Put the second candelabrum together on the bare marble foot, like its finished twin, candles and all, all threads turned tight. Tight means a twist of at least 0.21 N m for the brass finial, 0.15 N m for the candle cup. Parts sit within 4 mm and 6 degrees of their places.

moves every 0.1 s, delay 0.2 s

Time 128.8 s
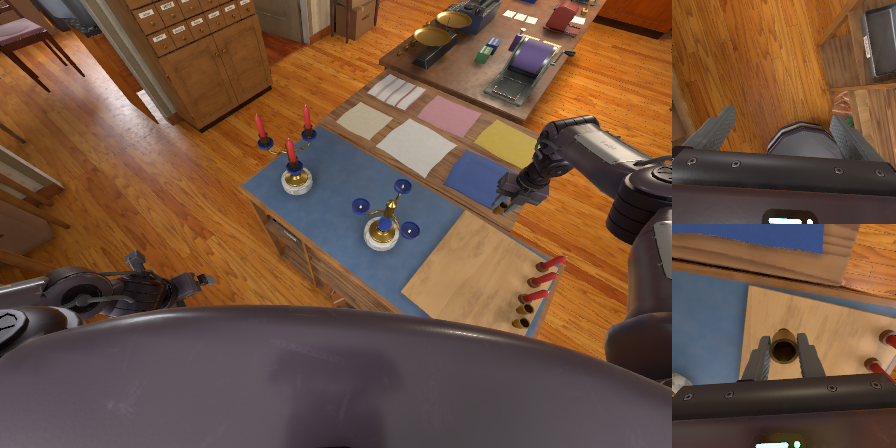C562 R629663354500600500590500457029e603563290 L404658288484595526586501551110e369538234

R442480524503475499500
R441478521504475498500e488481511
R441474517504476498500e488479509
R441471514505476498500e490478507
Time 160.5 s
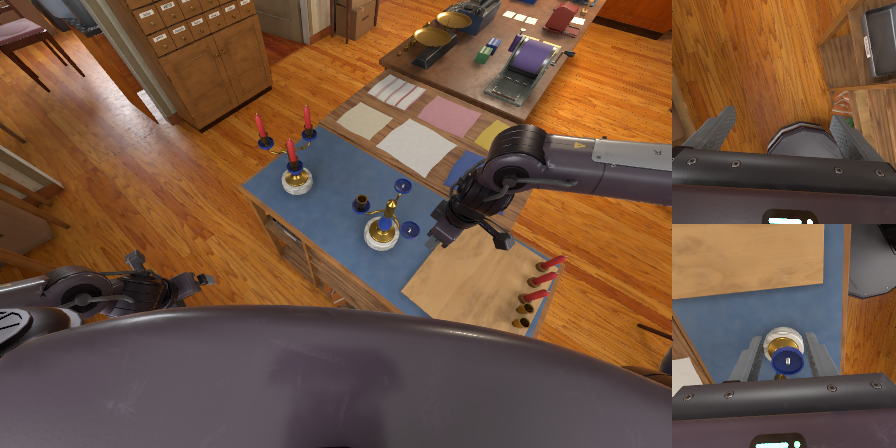C562 R564638314500600508432506427048e618538274 L404658288484595526586500551110e370537235

R551524464498479497500e519524438
R551523466497475497500
R550521469496472498500
R551519472496470499500e501507456
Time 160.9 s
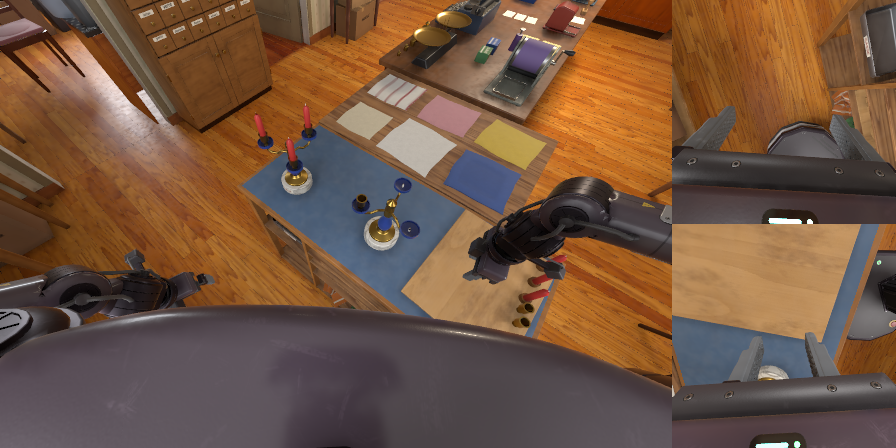C562 R586648299502600507457507410048e629547248 L404657288484595526586501551110e369537235

R552515475497469500500e499503462
R553513479498468500500e496501469
R551513482498468499500e497501479
R546514488499469499500e498501491
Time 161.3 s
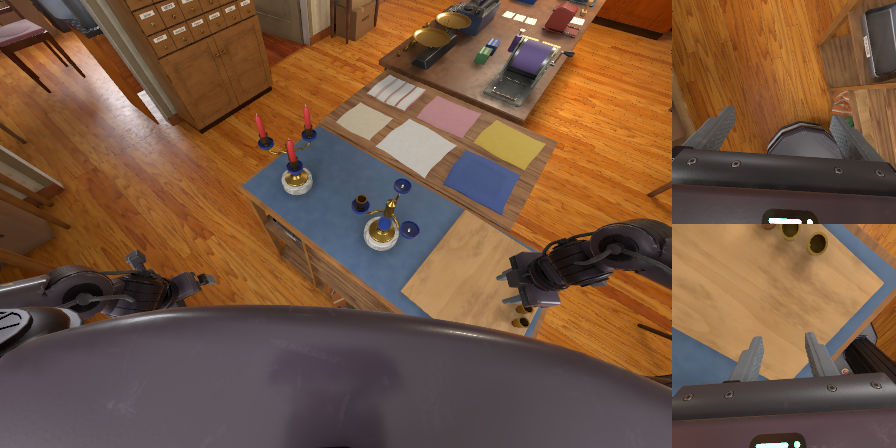C561 R609657287501600502501502400048e630551227 L404658288484595526586500551110e369538236

R541516492499469500500
R537519495499470500500
R532522497500472500500
R524525499500477500500
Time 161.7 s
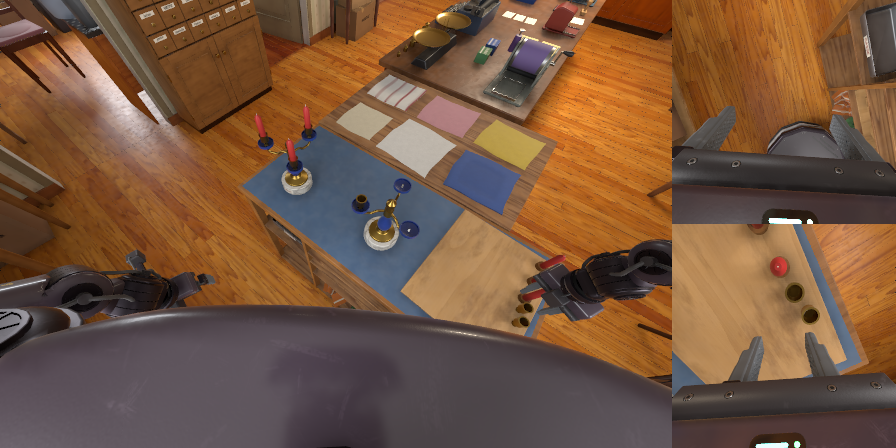C561 R629664283500600500546500411048e629552222 L404658288484595526586501551110e369538236

R516527499500483500500
R508524499500491500500
R502517499
R499508499
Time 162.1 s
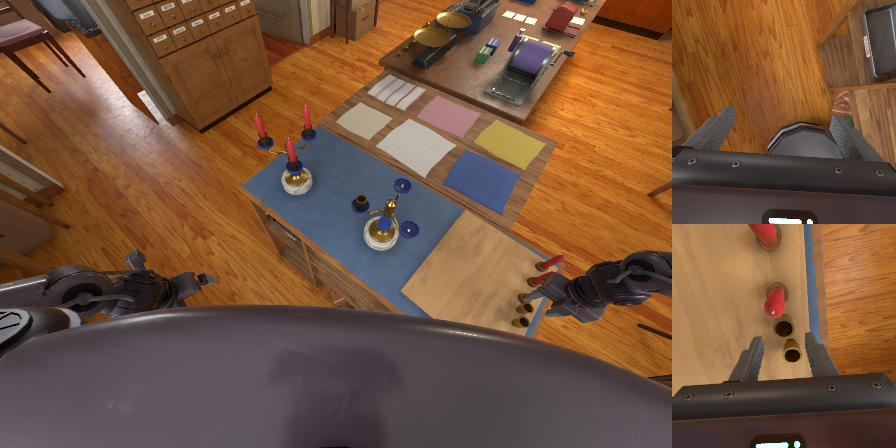C561 R639676282500600499571500430048e630552230 L404658288484595526586501551110e369538236

hold
hold
hold
hold
